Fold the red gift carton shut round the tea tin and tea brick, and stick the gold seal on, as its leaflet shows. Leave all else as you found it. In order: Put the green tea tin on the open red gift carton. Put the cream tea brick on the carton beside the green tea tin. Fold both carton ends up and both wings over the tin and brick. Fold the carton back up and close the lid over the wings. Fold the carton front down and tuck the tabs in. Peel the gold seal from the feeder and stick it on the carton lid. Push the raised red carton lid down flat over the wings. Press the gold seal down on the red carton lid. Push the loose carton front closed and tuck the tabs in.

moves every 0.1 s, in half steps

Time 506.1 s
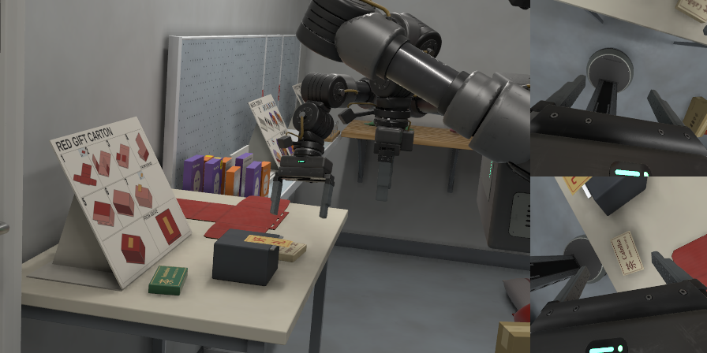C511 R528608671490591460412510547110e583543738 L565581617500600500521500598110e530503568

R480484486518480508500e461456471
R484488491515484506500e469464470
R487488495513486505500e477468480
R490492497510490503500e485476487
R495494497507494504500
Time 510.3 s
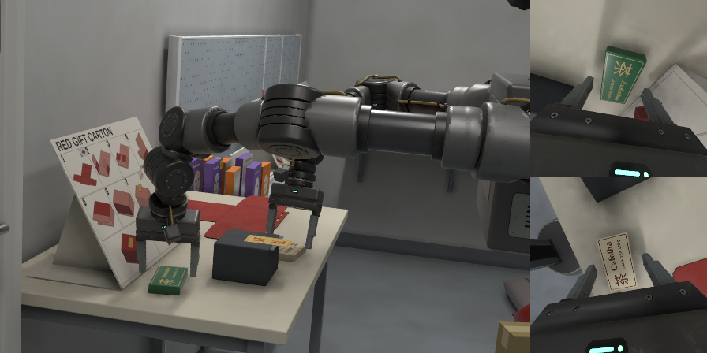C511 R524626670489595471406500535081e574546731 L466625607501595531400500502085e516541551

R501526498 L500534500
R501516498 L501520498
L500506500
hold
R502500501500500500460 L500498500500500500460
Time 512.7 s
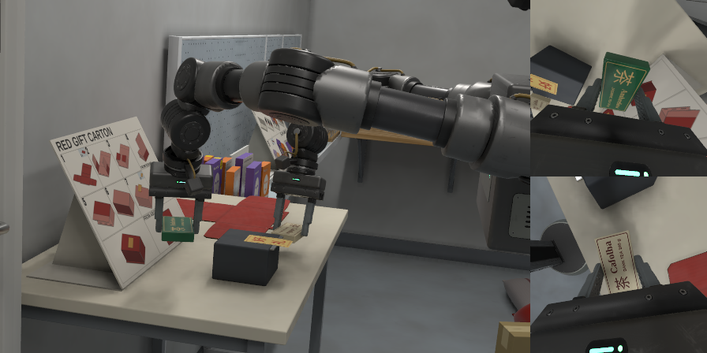C511 R525617669488595471407500537054e575541732 L470602604494595530402500481057e516527537

R517472482500524500500 L555500460501432498500
R521488480500528500500 L558500460501432498500
R520498481500530500500 L560502461500432500500
R520498481500532500500 L560502461500430500500e507476467
R521498480500532500500 L558502460501430498500e510450487
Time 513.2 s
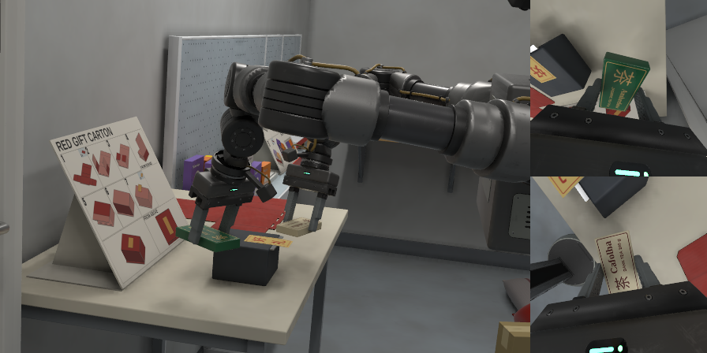C511 R530613664481595475420500560054e575539732 L485603593476595521432500427057e516528520

R524498479500530500500 L562502457501430498500e511440504
R524498479498530499500 L563502455499430497500e512440511
R521496480498530499500 L562502457499430497500e514436529
R520496481500530500500e478474478 L562502457499430497500e515436534
R520498481500528500500e477462473 L562502457498430499500e516442544
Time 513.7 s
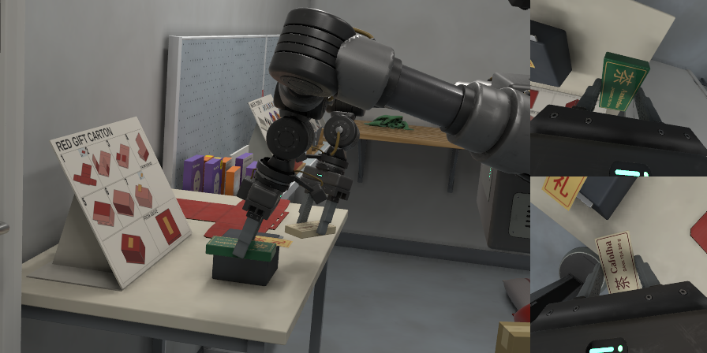C511 R535613659475595481440500580054e571537728 L501603581469595504489501401057e520512524

R517498482500524500500e480466475 L563502455498430499500e513452545
R514498487500520500500e482474478 L561502459499432497500e516454544
R512498491500516500500e486476480 L549500466499444497500e514464536
R508498493501512498500e488478484 L537500475498460499500
R505498496e493488489 L521500487500478500500
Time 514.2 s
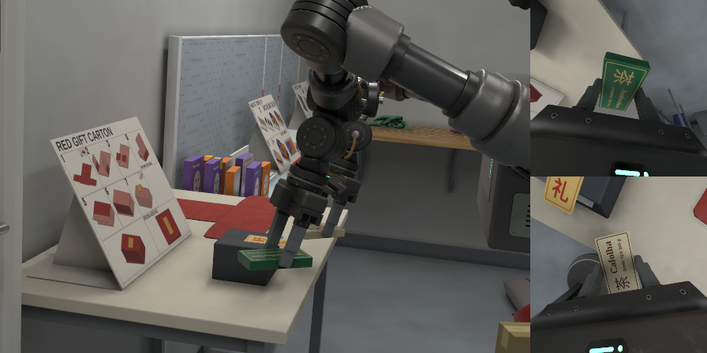C511 R539612655472595486455500589054e566530722 L515604571471595488541501409057e523502533

Re498496496
L500500500
hold
hold
hold
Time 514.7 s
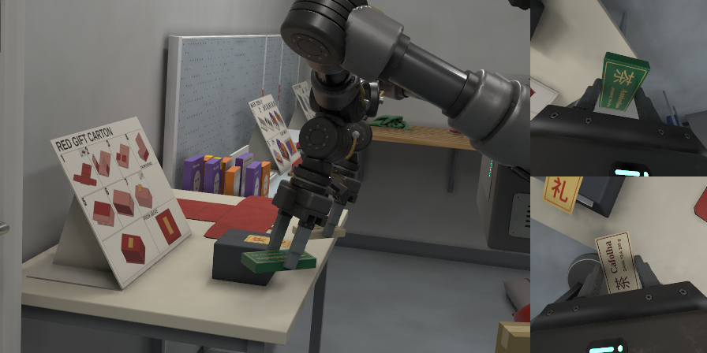C511 R539612655473595486455500589054e566529722 L516604571472595487545501410057e523502533

R500496500 L500496500
R500486500e502486501 L500486500e501486503
R500472500e502472501 L500472500e499472502
R502458501e502460501 L501458498e499460502
R503448499e502450501 L503448499e503450499
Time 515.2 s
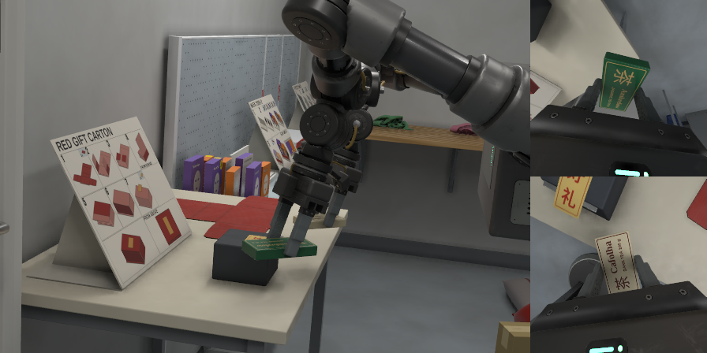C511 R539605655473595486455500589054e566524722 L516597571472595487544501410057e523497533

R501444498e502446501 L503444499e504448498
R501446498e502448501 L500446500e504450498
R500458500e502458501 L500458500e500458500
R500460500e502460501 L500460500e499460502
R500458500e502458501 L500458500e499458502
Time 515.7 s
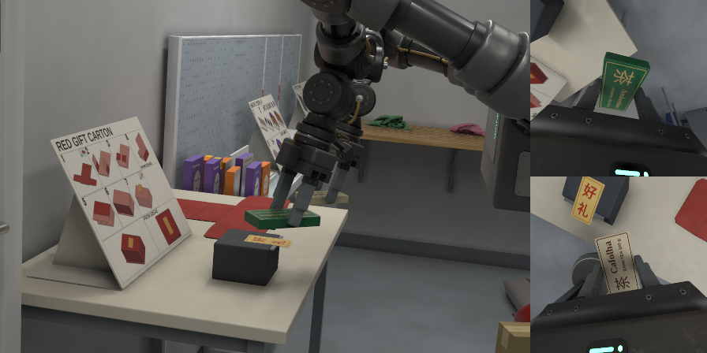C511 R539593655473595486455500589054e566511722 L516584571472595487544501410057e524484533

R500456500e502456501 L500454500e500456500
R503456499e502456501 L500456500e499458502
R503456499e500456500 L500458500e499458502
R500458500e500458500 L500458500e499458502
R500464500e500462500 L500462500e498460503
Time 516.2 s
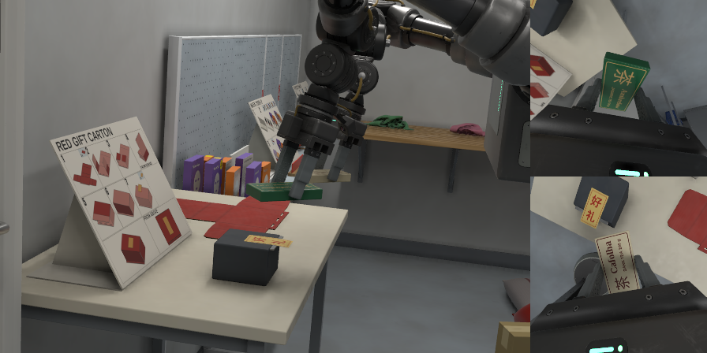C511 R539581655473595486455500589054e566499722 L516573571472595487544501410057e524473533

R500474500e499472502 L500474500e497472505
Re498488499
hold
hold
R500496500499500502500
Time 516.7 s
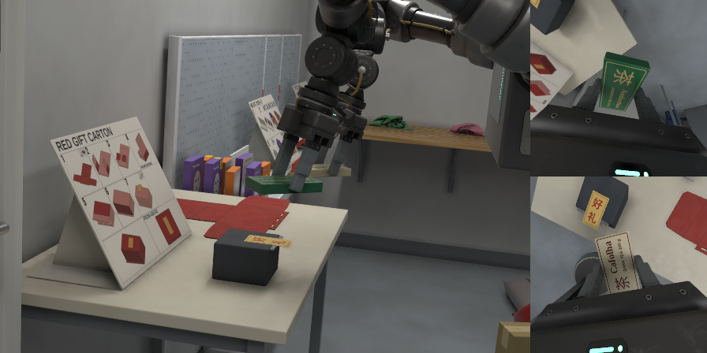C511 R539579655473595486455500589054e566496722 L516571571472595487544501410057e523469533

hold
hold
B500500496
B500500488
B500500479
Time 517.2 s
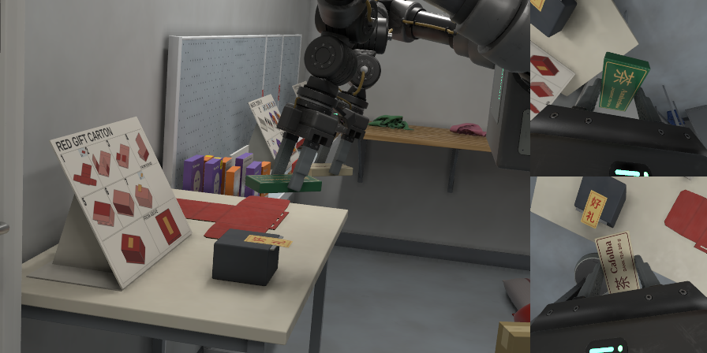C511 R540579657472595487457500590054e568496723 L515571573472595488542501409057e522469535

B500500471
L502498504 B500500463
B500500456
R503498502500502500500 B500500449
L502498501 B500500442
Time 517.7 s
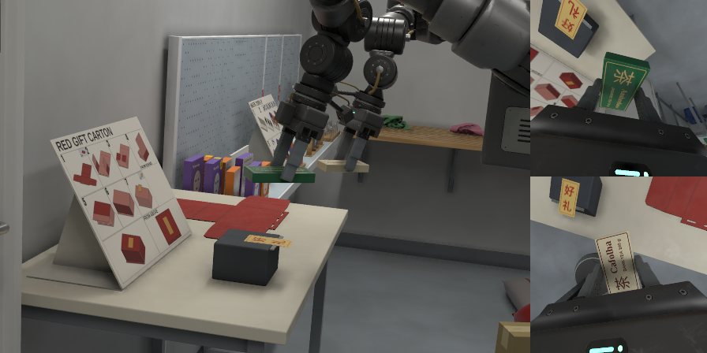C511 R552579672470595492473500596054e587496732 L514571594470595492527501404057e515469553

B500500436
B500500432
B500500427
R502500501 L502498501 B500500422
B500500420
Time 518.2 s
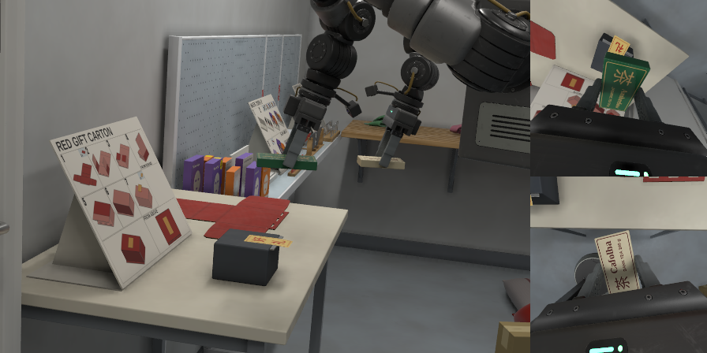C511 R577579693469595500500500600054e626496741 L519571628469595500501501400057e509469587

B500500419
B500500416
B500500417
B500500418
B500500419
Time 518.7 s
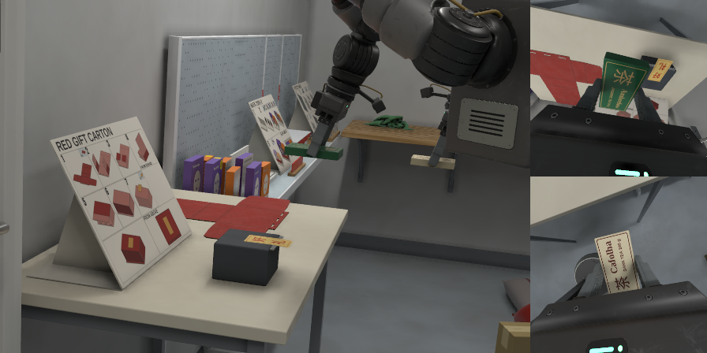C511 R611579708471595509530500595054e672496739 L536571663471595510470501405057e514469627

B500500420
B500500424
B500500429
B500500433
B500500438
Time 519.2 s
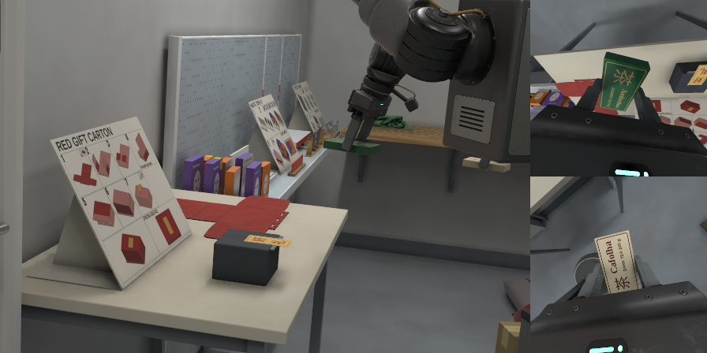C511 R643579712474595517555500584054e711496724 L559571689474595517445501416057e528469661

R498498499 B500500445
B500500452
L497500498 B500500458
B500500466
R498498499 B500500475
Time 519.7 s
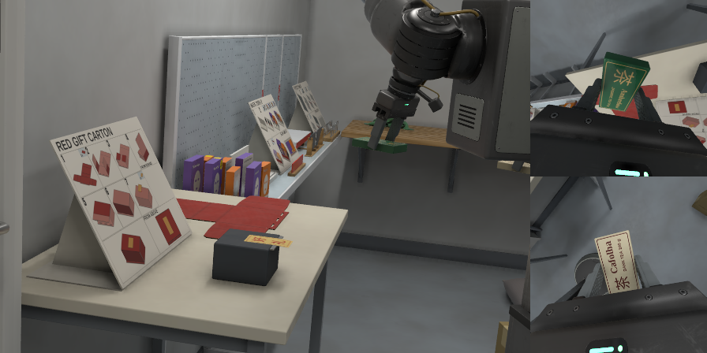C511 R662579710477595521568500574054e733496710 L575571701477595521433501426057e541469679

B500500483
R496498500 L497498498 B500500491
B503500500
B510500509
B520500518
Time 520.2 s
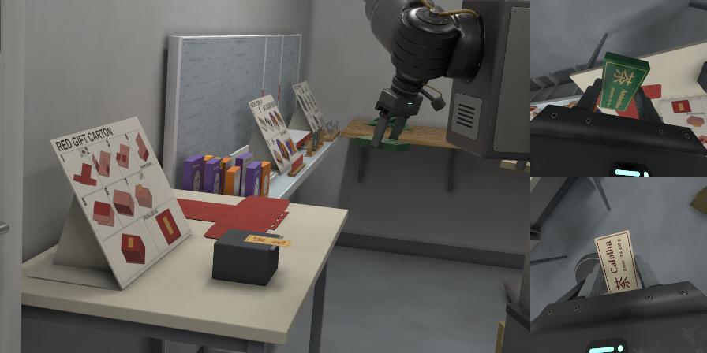C511 R662579711477595522568500573054e735496710 L575570703477595522432501426057e543469683

B530501526
R496504507498498499500 L496504507 B540501534
L494504506498498499500 B548502540
B555502546
B560503550
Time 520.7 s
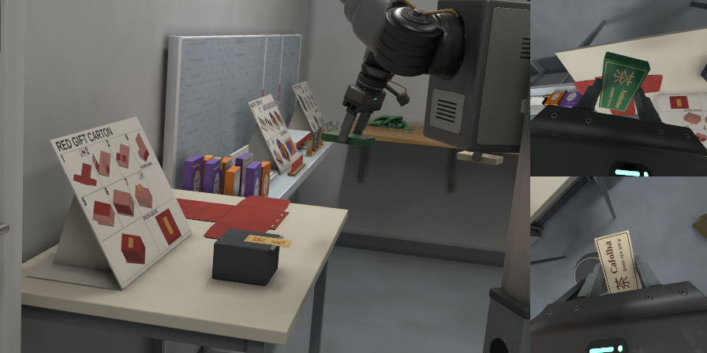C511 R639579738475595517556500583054e714496743 L555570717475595518444501417057e527469691

R497498501 B565503554
B568503556
B569503556
B566503556
B565503555
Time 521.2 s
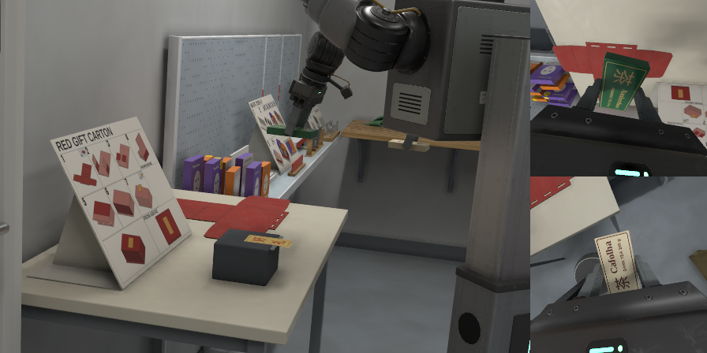C511 R600579771472595511538500593054e672496790 L522571732472595512463500407057e501469700

B561503551
B556503547
B549502540
B541502532
B532501526
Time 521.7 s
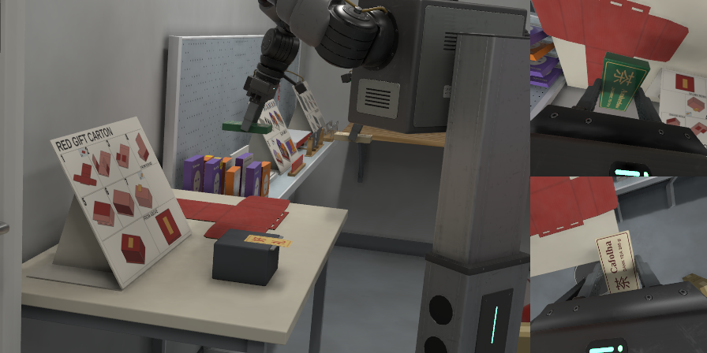C511 R566579788471595507523500597054e633496820 L495571738470595507478500402057e479469704

B523501518
R507496495 L506496497 B512501509
hold
hold
hold
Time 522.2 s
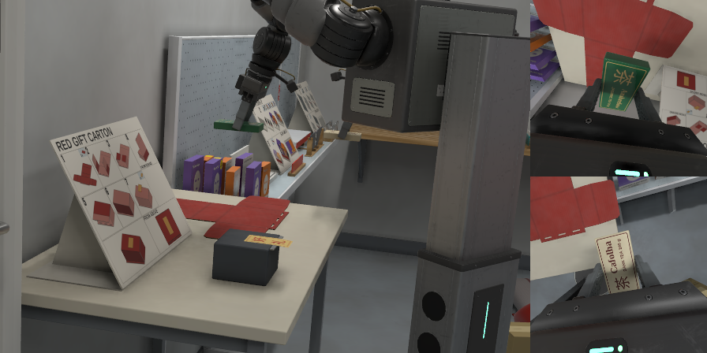C511 R562579790470595506520500598054e624496826 L492570739470595507480501402057e474469704

hold
hold
L504522505 B500500500
L517548507
L528578512500502500500
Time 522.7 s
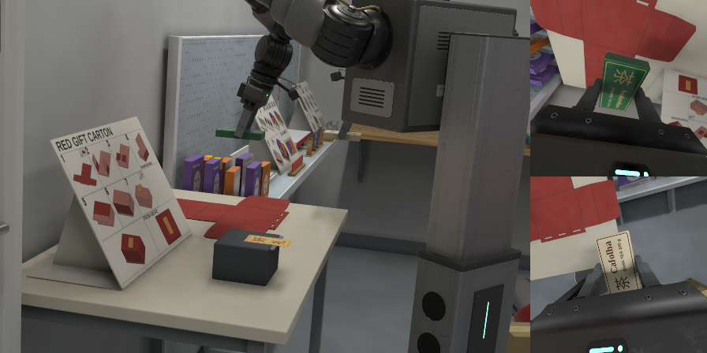C511 R562579790470595506520500598054e624496826 L494578740470595506480500402057e474473708

L532600516
L534612517500502500500e526592563
L532616516
L524614511
L513606505502502501500
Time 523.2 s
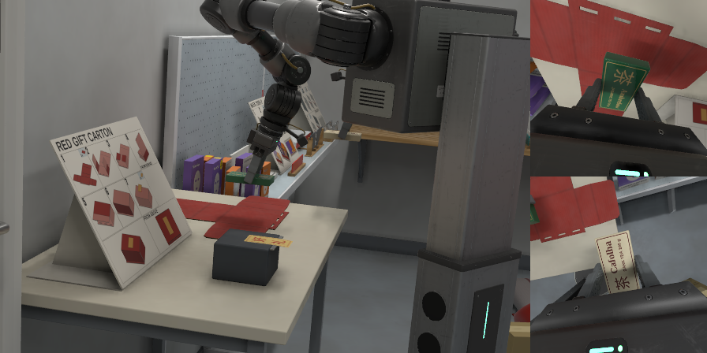C511 R562579790470595506520500598054e625496826 L501607744470595506479500402057e480498722

L504586500
L501562498
L500532500
L500512500
hold
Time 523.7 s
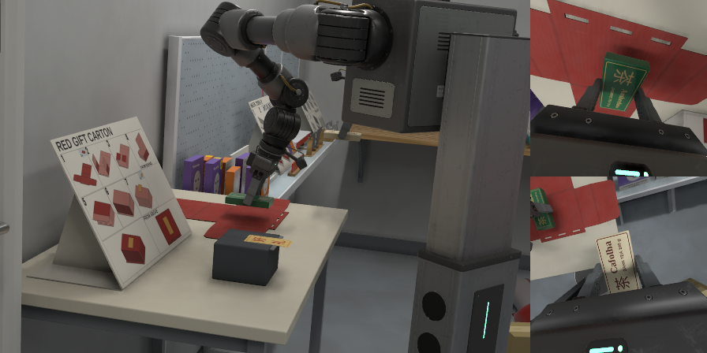C511 R562579790470595506520500598054e625496826 L501619744470595507478500402057e481511724

hold
hold
hold
L504512498
L507524495500498500500e496536495
L507530495e499544495
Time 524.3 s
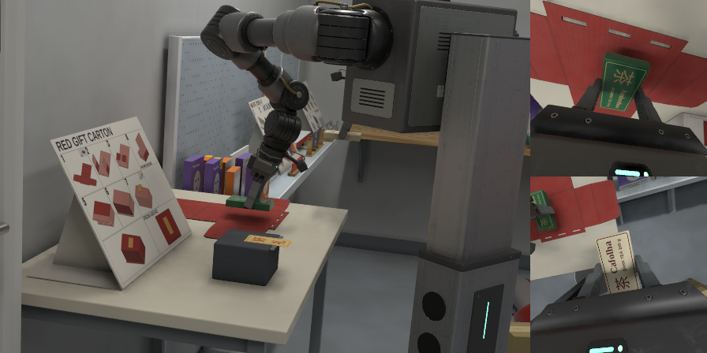C511 R562579790470595506520500598054e625496826 L502621743470595507478500402057e481514724

L502530497e504534498
L501526498e505528499
L501520498500500500500e504518500
L501512498e503514499
L500504500500500500514e503502502
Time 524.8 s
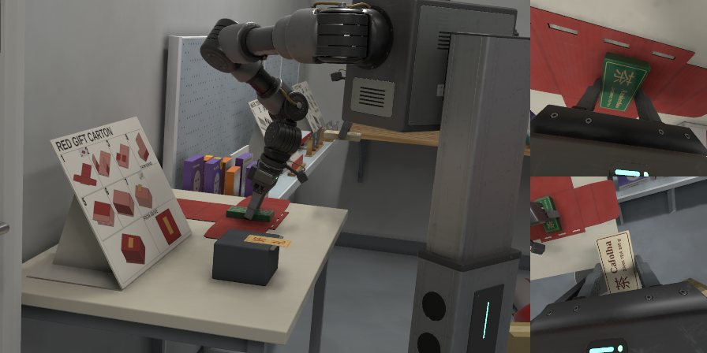C511 R562579790470595506520500598054e624496826 L503628743470595506479500402057e481521723

L500500500500500500508e502500501
hold
hold
hold
hold
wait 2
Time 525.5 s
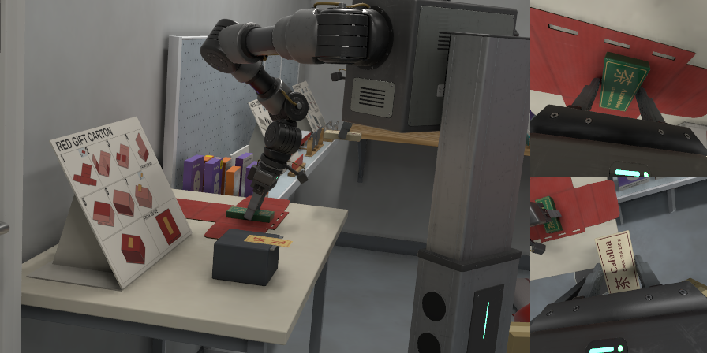C511 R562579790470595506520500598054e625496826 L503628743470595506479500402065e481521723

R483510490 L500480500
R461522480 L498460496498500499506
R434538467 L493448475500500493500
R415550456 L490450450500500484516
R403556449 L481470420498500476500
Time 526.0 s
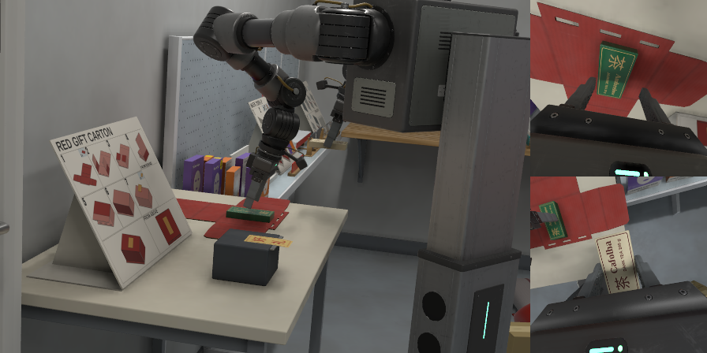C511 R550587784470595506520500598054e609502822 L502618738475597506479501402081e474513718

R399556447e395544454 L477494399496500467511
R402556446e403544449 L480508391497500466500e396528341
R401558448e408548440 L479508389498502464510
R404558450501502503500e418550439 L479508393497502466500
R404556450e422548432 L481504401497500468504
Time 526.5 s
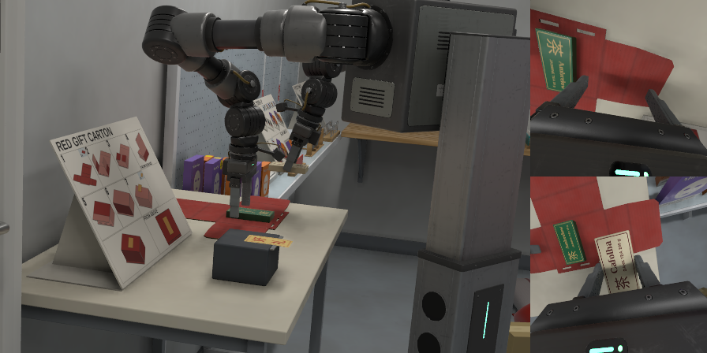C511 R523603771471595506521500598054e583515808 L496618710505600503478504402102e450516678

R408556452e428544429 L487504423498500476500
R413558455 L491502447498500483500
R441554471 L496500475499500490500
R472546488 L498500492
R492528498
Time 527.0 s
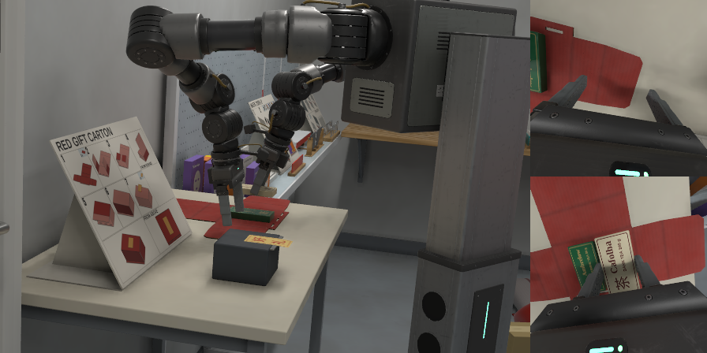C511 R505617761470595507521500598054e569526793 L493619698519598502479506402106e447516658

R500512500
hold
hold
hold
hold
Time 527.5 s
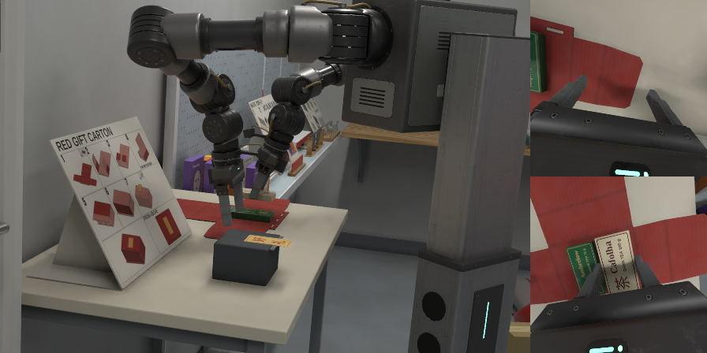C511 R505619761470595507521500598054e569528792 L493619698518598502479506402106e447517658

hold
hold
hold
R499512502
R500526504
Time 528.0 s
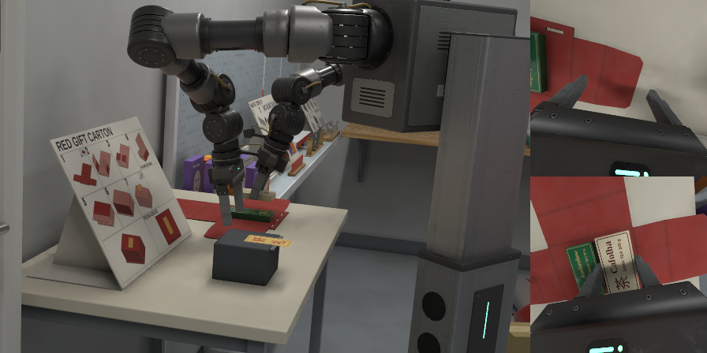C511 R505619762470595507521500598054e569528792 L493619698518598502479506402106e447516658

R501532503
R501530503
R500526500
R501522498
hold
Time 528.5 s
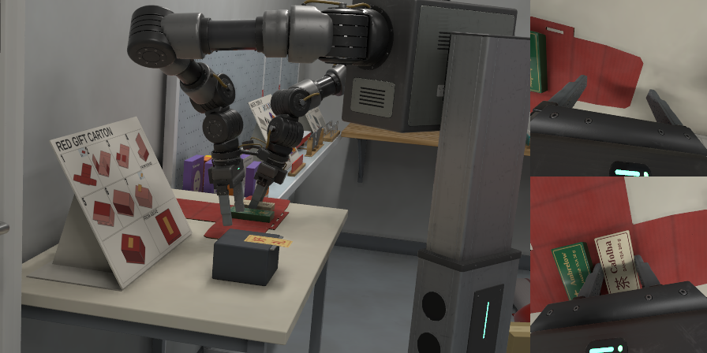C511 R505627762470595507521500598054e570534791 L493619698518598502479506402106e447517658

R500504500500500500514
R500500500500500500508
hold
hold
hold
